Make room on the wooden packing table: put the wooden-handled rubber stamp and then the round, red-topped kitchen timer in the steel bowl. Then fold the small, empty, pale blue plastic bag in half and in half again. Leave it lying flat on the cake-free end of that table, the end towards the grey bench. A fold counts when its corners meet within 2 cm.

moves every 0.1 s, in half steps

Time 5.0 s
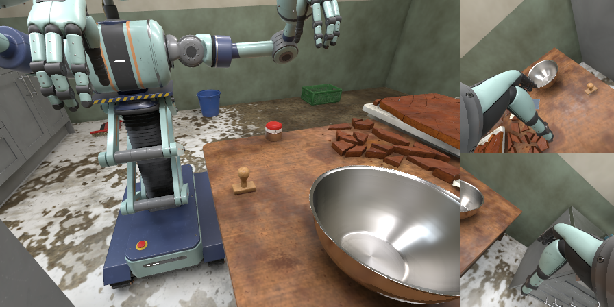C532 R447521335499600499520499402096t515488623i521606624m504606625r487607622e360487367 L548515402501600500480500598096t515512623i521394624m504394625r487393622e550527481

R500498502 L499500504
L496510501t500497501i500503501m500504500r500504500
R499500504 L489528495500502500500t500493501i500507501m500507500r500507500
L482554488500506500500t500490501i500510501m500510500r500510500
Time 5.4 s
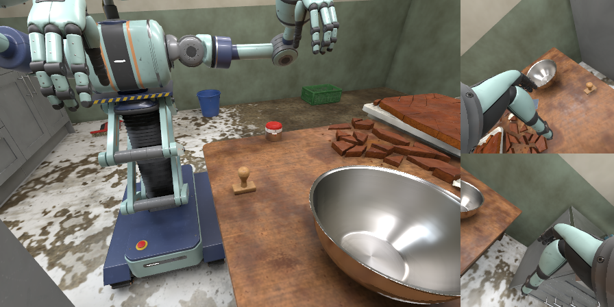C532 R447521335499600499520499402096t515488623i521606624m504606625r487607622e360487367 L547519401501600500481500598093t515507624i521400626m504399625r488398622e549529481

L475578482500508500500t500489500i500510500m500511500r500511500
R500498502 L470592479500508500500t500489500i500510500m500511500r500511500
L468596476500508500500t500489500i500510500m500511500r500511500
L468598476500508500500t500495500i500502500m500501500r500506500
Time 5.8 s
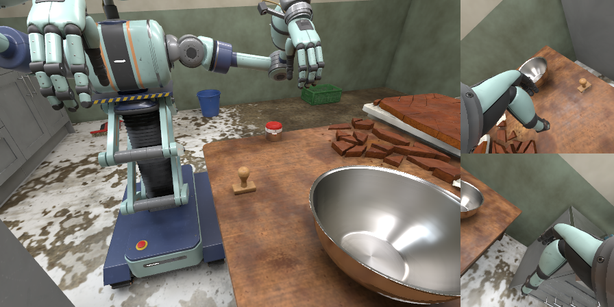C532 R447521335499600499520499402096t515488623i521606624m504606625r487607622e360487367 L540539395501600501487499599066t515494624i521413626m504412625r488412622e548543481

L468596476500508500500t500483500i500509500m500505500r500506500
L461592473500508500500t500498500i500502500m500502500r500501500e492526508
L453586465498510500500t500499500i500504500m500505500r500502500e497504503
L444570456498512502500r500501500
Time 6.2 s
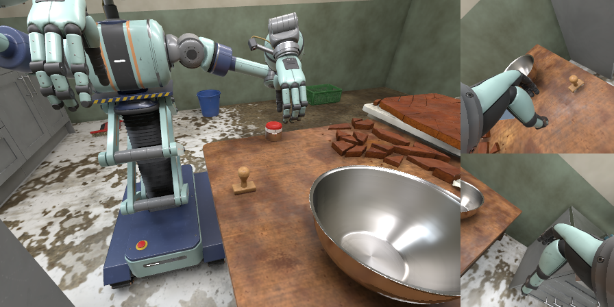C532 R447521335499600499520499402096t515488623i521606624m504606625r487607622e360487367 L531558388501600500493500600058t515489624i521416626m504415625r488415622e545552482

L435550452500518502500
L442530458500518500500
L459516474498512500500e522414485
L476506486498506502500e514442485
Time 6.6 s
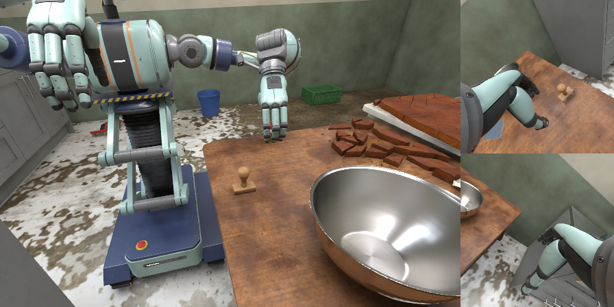C532 R447521335499600499520499402096t515488623i521606624m504606625r487607622e360487367 L521565379501600501504499600058t515490624i521417626m504416625r488416622e548541479

L483502492500504502500e508470475
L484500490500504500500e507474471
L482502488498504500500e502500464
L478500487498506500500
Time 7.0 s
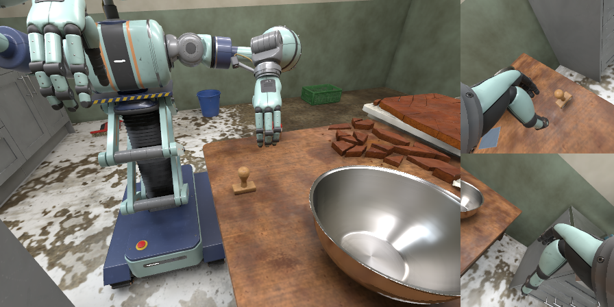C532 R447521335500600499520499402096t515488623i521606624m504606625r487607622e360487367 L516565375500600501507499600058t515490624i521417626m504416625r488416622e550534476

L468508478498508502500
L451522462498510502500
L443532454500510500500
L455534465500506500500
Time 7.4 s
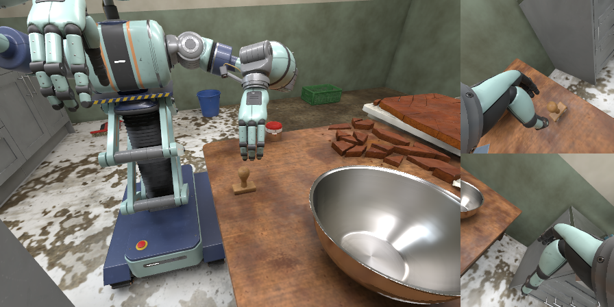C532 R447521335499600499520499402096t515488623i521606624m504606625r487607622e360487367 L506570367500600500514499599058t515490624i521417626m504416625r488416622e547549462

L475528484
L490516498
hold
hold
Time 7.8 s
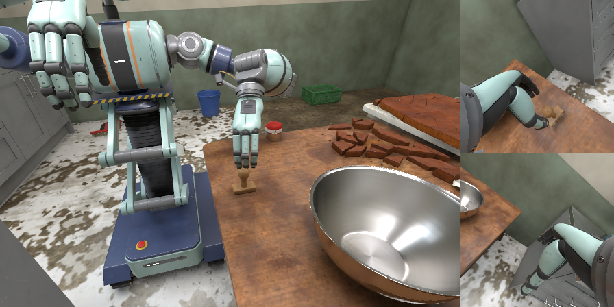C532 R447521335499600499520499402096t515488623i521606624m504606625r487607622e360487367 L504573366500600500514500599058t515490624i521417626m504416625r488416622e545553459

hold
hold
hold
L503496505
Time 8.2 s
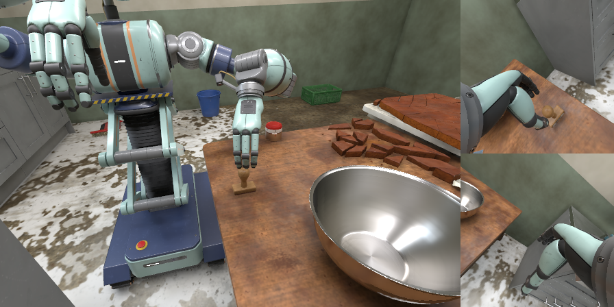C532 R447521335499600499520499402096t515488623i521606624m504606625r487607622e360487367 L504573366500600500514500599058t515490624i521417626m504416625r488416622e545553459

hold
L501498504
hold
hold
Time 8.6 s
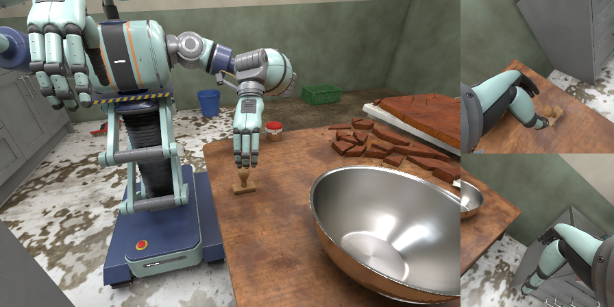C532 R447521335499600499520499402096t515488623i521606624m504606625r487607622e360487367 L504573366500600500514500599058t515490624i521417626m504416625r488416622e545553459

L499516504
L499534504t500499500i500501500m500502500r500502500
L499546506i500500499m500501500r500504500
L499548504t500493500i500504500m500502500
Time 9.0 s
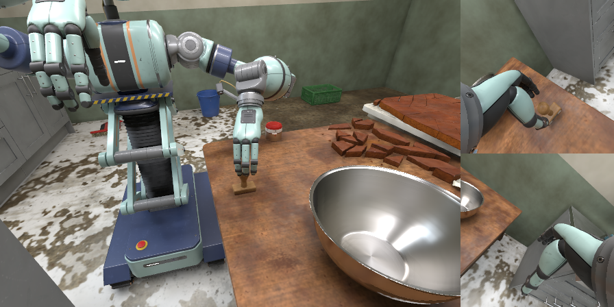C532 R447521335499600499520499402096t515488623i521606624m504606625r487607622e360487367 L504580366500600500514500599056t515489624i521417625m504417625r488418622e545554461

L499544504t500499500i500501500r500501500
L500534502t500499500i500501500r500501500
L500518502t500490499i500507500m500504500
Lt500499500i500501500m500502500
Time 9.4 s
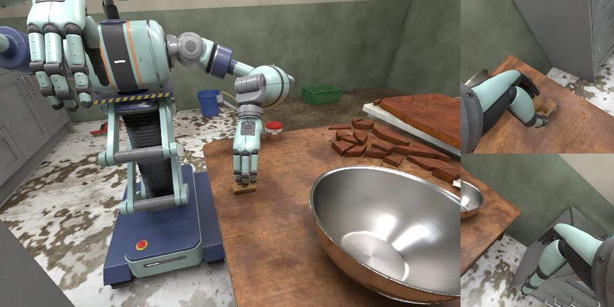C532 R447521335499600499520499402096t515488623i521606624m504606625r487607622e360487367 L504587366500600500514500599046t515482624i521422625m504420625r488420622e544557463

Lt500495500i500503500m500502500
Lt500501500i500501500m500502500r500502500
Lt500496500i500505500m500505500r500505500
Lt500496500i500505500m500505500r500505500
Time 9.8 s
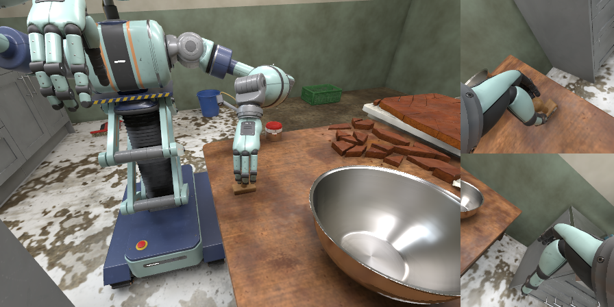C532 R447521335499600499520499402096t515488623i521606624m504606625r487607622e360487367 L504586366500600500514500599041t515481624i521425625m504424625r488423622e544557463

Li500505500m500505500r500505500
Lt500496500i500505500m500505500r500505500
Lt500496500i500505500m500505500r500505500
Li500505500m500505500r500505500
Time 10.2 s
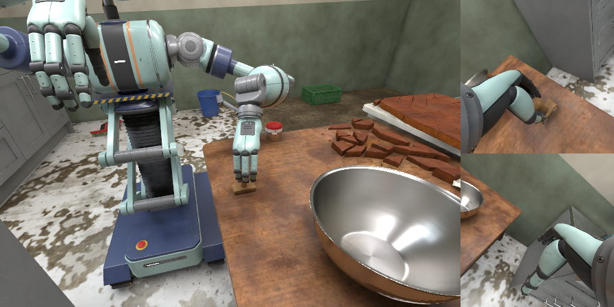C532 R447521335499600499520499402096t515488623i521606624m504606625r487607622e360487367 L504586366500600500514500599030t515476624i521431625m504430625r488429622e544557463

Lt500496500i500505500m500505500r500505500
Lt500496500i500505500m500505500r500505500
Lt500496500i500505500m500505500r500505500
Lt500499500i500501500m500501500r500505500
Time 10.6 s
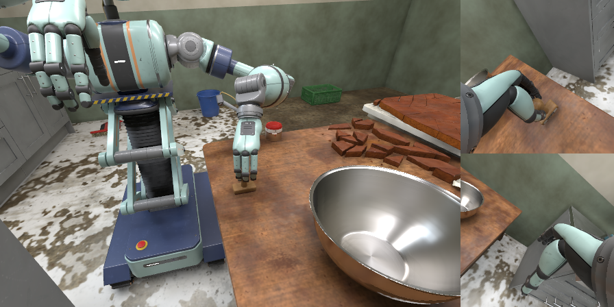C532 R447521335499600499520499402096t515488623i521606624m504606625r487607622e360487367 L504586366500600500514500599024t515474625i521435626m504434626r488435622e544557463

Lt500490497i500505498m500502498r500505500
Lt501480494i500510497m500505498r500504500
Lt502473491i499514495m500507497
Lt502476492m500508497
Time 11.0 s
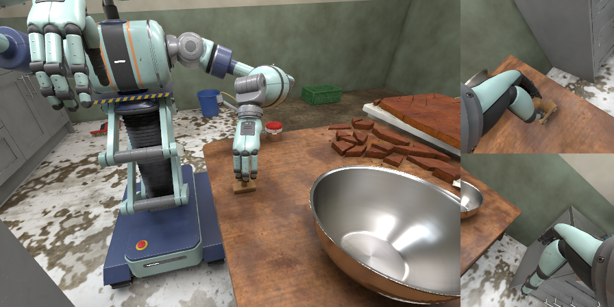C532 R447521335499600499520499402096t515488623i521606624m504606625r487607622e360487367 L504586366500600500514500599021t515471624i521435625m504434625r488440622e544557463

Lt503477492i499515495m500509497r500501500
hold
Lm501509497
hold
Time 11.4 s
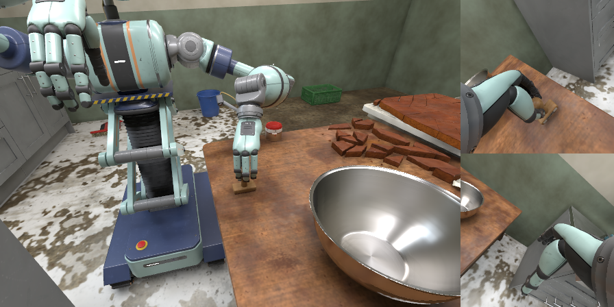C532 R447521335499600499520499402096t515488623i521606624m504606625r487607622e360487367 L504586366500600500514500599020t515470624i521435625m504434625r488440622e544557463

L501496504
L502478502
L506456501500498500500
L515430489500488500500
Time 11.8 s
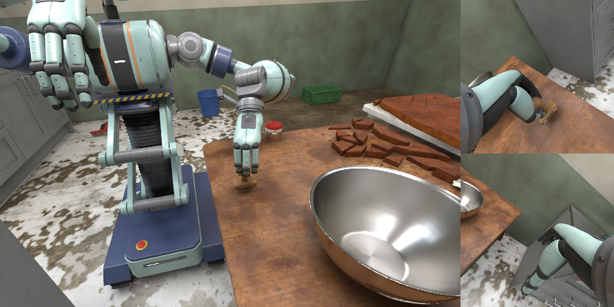C532 R447521335499600499520499402096t515488623i521606624m504606625r487607622e360487367 L505580366500600500513500599020t515470624i521435625m504434625r488440622e544555462

L528412478500476500500
L534404469500472500500
L539404464500470500500
L545414457500468500500
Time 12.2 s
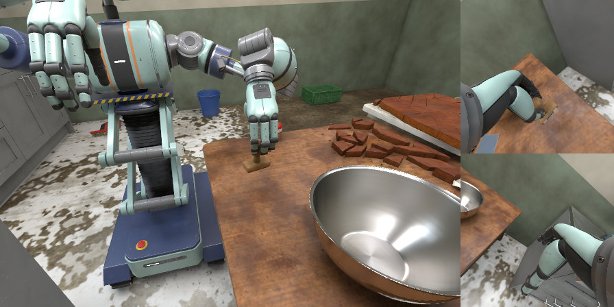C532 R447521335499600499520499402096t515488623i521606624m504606625r487607622e360487367 L513561358500600500492500600020t515470624i521435625m504434625r488440622e544552450

L553426449500466500500
L563444439498464500500
L569462434498464500500
L573480431498466500500
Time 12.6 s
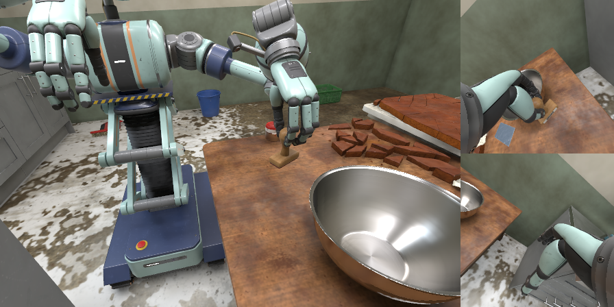C532 R447521335499600499520499402096t515488623i521606624m504606625r487607622e360487367 L526550344499600500466500594020t515470624i521435625m504434625r488440622e540548435

L574492429500466498500
L577500425500466498500
L577502425498466498500
L574512429498466498500
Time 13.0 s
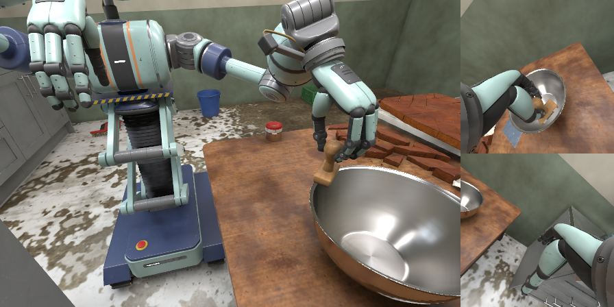C532 R447521335499600499520499402096t515488623i521606624m504606625r487607622e360487367 L542550328499600501444499583020t515470624i521435625m504434625r488440622e534543422

L569524434498464498500
L558550446498464498500
L544572459498466498500
L530592476498468498500
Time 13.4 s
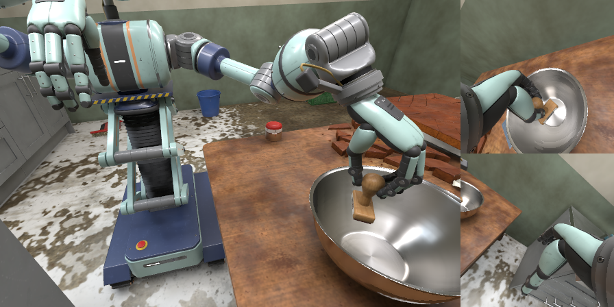C532 R447521335499600499520499402096t515488623i521606624m504606625r487607622e360487367 L554561316499600501425498566020t515470624i521435625m504434625r488440622e527541412

L517598489499472496500
L507584497498480498500
L502556502498488498500
R499498504 L501528504498494500500
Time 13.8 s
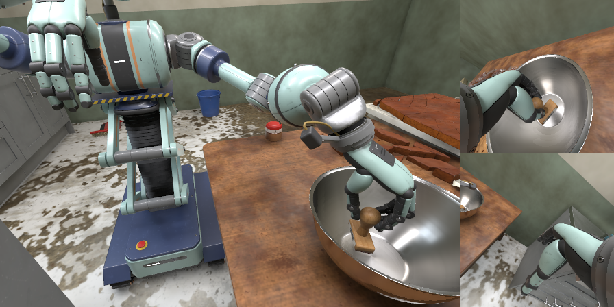C532 R447521335499600499520499402096t515488623i521606624m504606625r487607622e360487367 L555577315500600500417500555020t515470624i521435625m504434625r488440622e524547411

hold
L499498504
hold
hold
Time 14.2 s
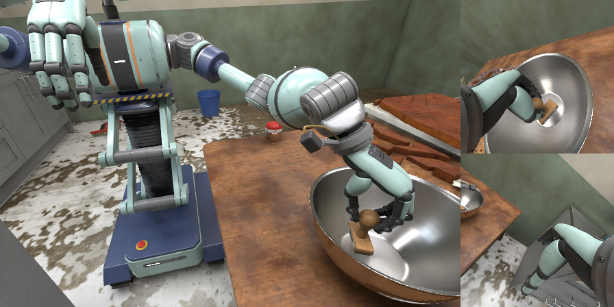C532 R447521335499600499520499402096t515488623i521606624m504606625r487607622e360487367 L555577315500600500416500555020t515470624i521435625m504434625r488440622e524548411

hold
hold
L497498503
hold
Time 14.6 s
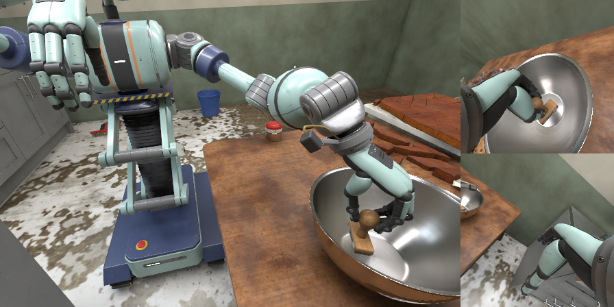C532 R447521335499600499520499402096t515488623i521606624m504606625r487607622e360487367 L555577315500600500416500555020t515470624i521435625m504434625r488440622e524548411

hold
hold
L498512502
L498526500
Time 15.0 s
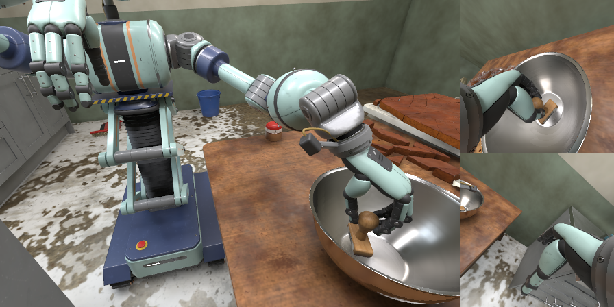C532 R447521335499600499520499402096t515488623i521606624m504606625r487607622e360487367 L555579315500600500416500555020t515470624i521435625m504434625r488440622e523548411

L498532502
L499528504
L499522504
L499518504t501483495i499512496m500507497
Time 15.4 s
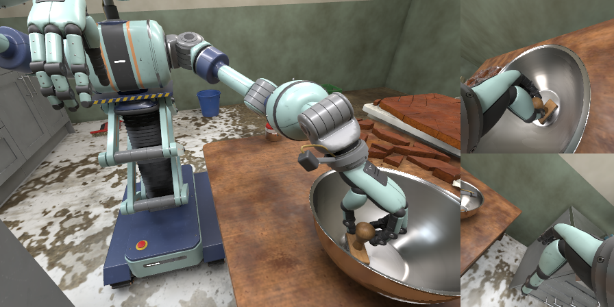C532 R447521335499600499520499402096t515488623i521606624m504606625r487607622e360487367 L555585314500600500417500555020t515470624i521435625m504434625r488440622e523551411

L497510503t500494499i500504499m500503499
Lt500501500i500499500m500499500
Lr500499500
L499500504i500499500m500499500r500498500
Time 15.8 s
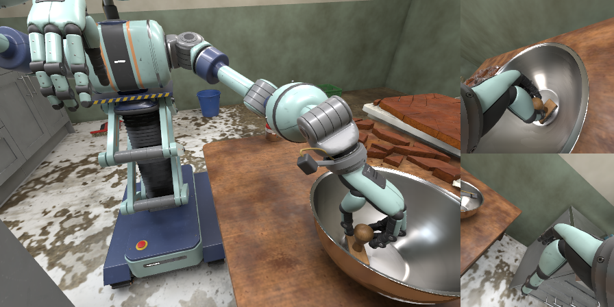C532 R447521335499600499520499402096t515488623i521606624m504606625r487607622e360487367 L555586314500600500416500555024t515473624i521434625m504433625r488440622e522552411

Lt500500499i500499500m500499500
Lt500502500i500497500m500497500r500496500
Lt500508500i500494500m500494500r500491500
Lt500510500i500491500m500491500r500487500
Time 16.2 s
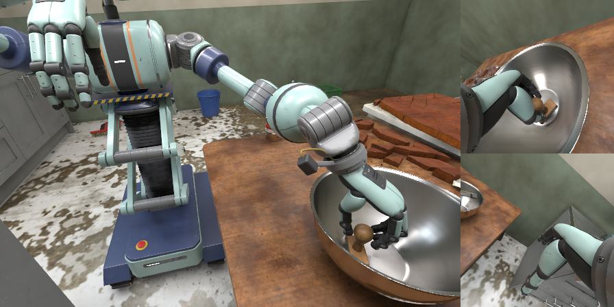C532 R447521335499600499520499402096t515488623i521606624m504606625r487607622e360487367 L555586314500600500416500555032t515477624i521430625m504428625r488433622e522552411

Lt500508500m500494500
Lr500492500
hold
hold
hold
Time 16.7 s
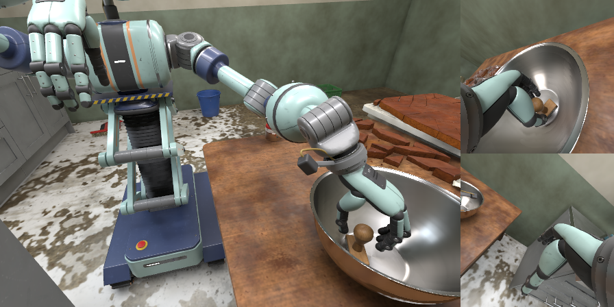C532 R447521335499600499520499402096t515488623i521606624m504606625r487607622e360487367 L555586314500600500416500555044t515483624i521424625m504424625r488423622e522552411

hold
L499478504e491478484
L499454506
L498420508
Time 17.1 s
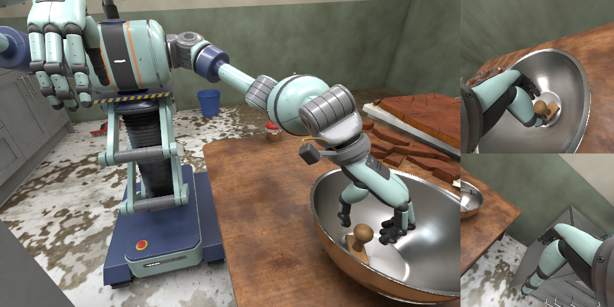C532 R447521335499600499520499402096t515488623i521606624m504606625r487607622e360487367 L555580315500600500416500555044t515483624i521424625m504424625r488423622e523549411

L496408516t500501501i500498500m500498500r500499500
L494410534498508500500t500505501i500495500m500495500r500495500
L491432557496516499500t500508500i500491500m500491500r500492500
L491462582496526499500t500510500i500489500m500490500r500489500
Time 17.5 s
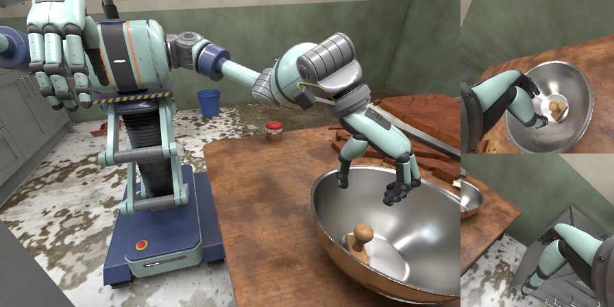C532 R447521335499600499520499402096t515488623i521606624m504606625r487607622e360487367 L554563323501600498421502561056t515488625i521417625m504417625r488417622e529545416

L487484600495532497500t500511500i500489500m500489500r500489500
L485498609495534497500t500512500i500489500m500489500r500489500
L484504613494536499500t500512500i499489500m500489500r500489500e554512623
L486506614494536499500m500492500e548492630
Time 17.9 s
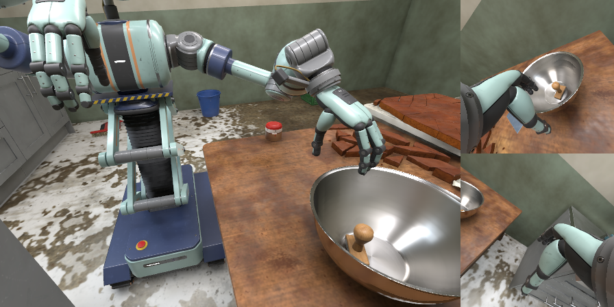C532 R447521335499600499520499402096t515488623i521606624m504606625r487607622e360487367 L551563345503600493439507579085t515503625i521403626m504404626r488403622e542550441

L487506612494534499500
L488502596494528499500i500499500
L490504578496522499500
L496504573498520498500
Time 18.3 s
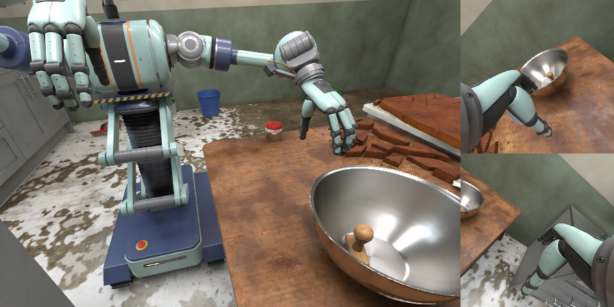C532 R447521335499600499520499402096t515488623i521606624m504606625r487607622e360487367 L548564363503599489456511589089t515505625i521401625m504401625r488401622e549539470

L495502567498518498500
L493498558497518497500e493364558
L494498554496516499500e483400537
L495496548496514501500e484440527
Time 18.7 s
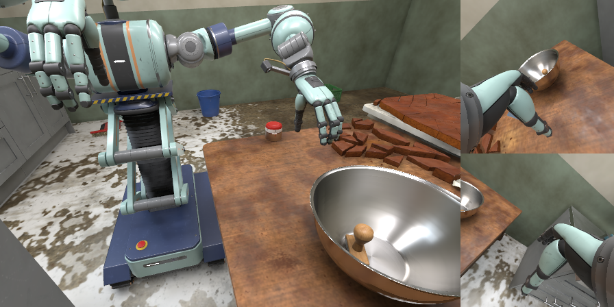C532 R447521335499600499520499402096t515488623i521606624m504606625r487607622e360487367 L546564374503599487468513594089t515505625i521401626m504401625r488401622e547506486

L494502546498514500500
L490504563497520497500
L485508591497528497500
L486508597495530497500
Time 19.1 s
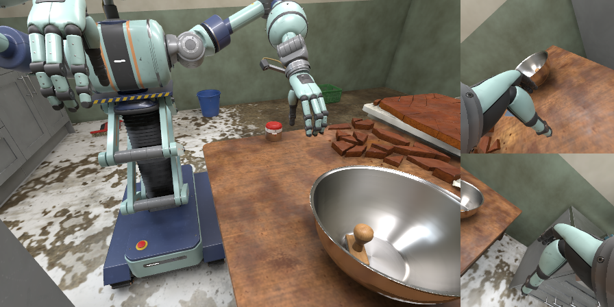C532 R447521335499600499520499402096t515488623i521606624m504606625r487607622e360487367 L544566389501599484483516597089t515505625i521401626m504401625r488401622e539490496

L492508587495526497500e470476542
L495510577497522497500
L490514578498518500500
L487518593
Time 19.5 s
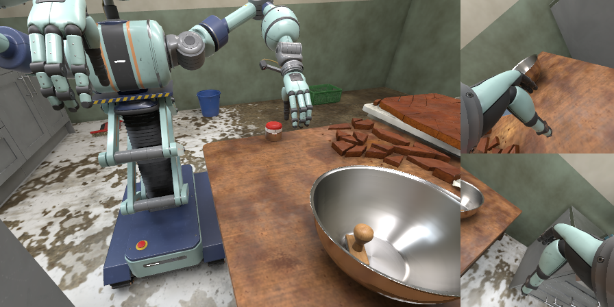C532 R447521335499600499520499402096t515488623i521606624m504606625r487607622e360487367 L542568405500598480498520598089t515505625i521401626m504401625r488401622e531491512

L486524606
L487528610
L487532610
L488534606e446528557
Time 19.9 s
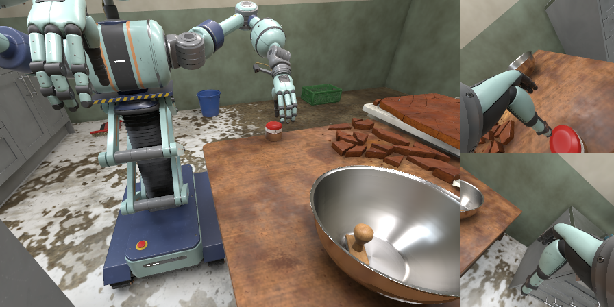C532 R447521335499600499520499402096t515488623i521606624m504606625r487607622e360487367 L538575427500598479498521598089t515505625i521401626m504401625r488401622e518501532

L489530594e451518542
L492522572e465514527
L496514546
L499506522
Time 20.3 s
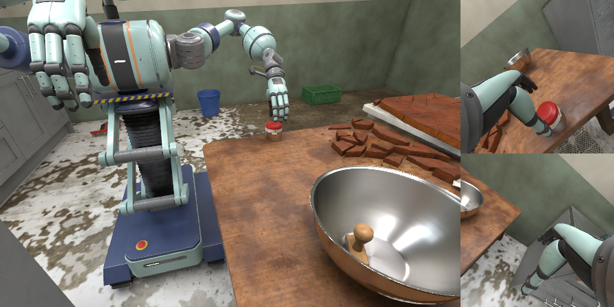C532 R447521335499600499520499402096t515488623i521606624m504606625r487607622e360487367 L537579440501598480498520598089t515505625i521401626m504401625r488401622e505507543

L500500508502500500500
hold
L502498502
hold
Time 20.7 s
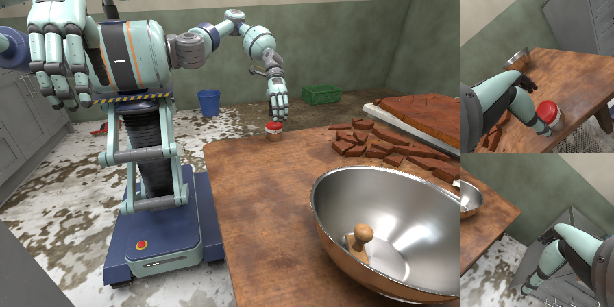C532 R447521335499600499520499402096t515488623i521606624m504606625r487607622e360487367 L537579440500598481498519598089t515505625i521401626m504401625r488401622e505507543

hold
L503498505
L505498505
hold
hold
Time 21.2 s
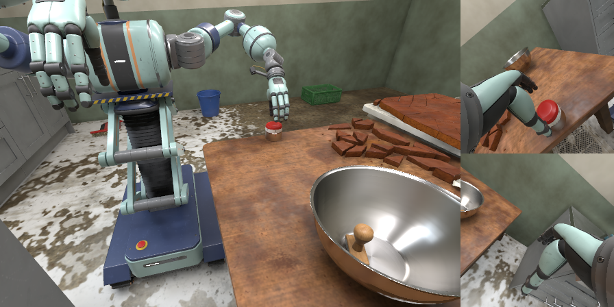C532 R447521335499600499520499402096t515488623i521606624m504606625r487607622e360487367 L537579440500598481498519598089t515505625i521401626m504401625r488401622e505507543

hold
L500520502
L498542502t500499500i500501500m500501500r500501500
L498558502t500498500i500503500m500499500r500503500
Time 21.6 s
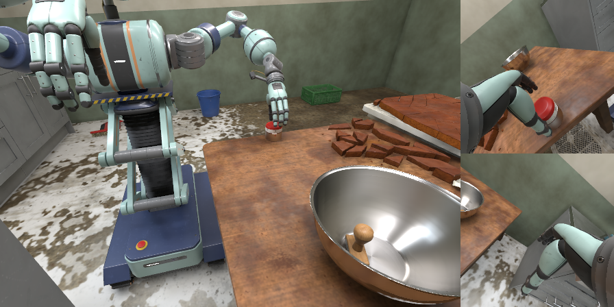C532 R447521335499600499520499402096t515488623i521606624m504606625r487607622e360487367 L537585440500598481498519598088t515505625i521401626m504401625r488401622e507508542

L498560502t500494501i500503501m500502500
L500552502t500500499i500501500m500501500r500501500
L501540504t500499500m501500500r500501500
L501522504t500491501i500506500m500502500
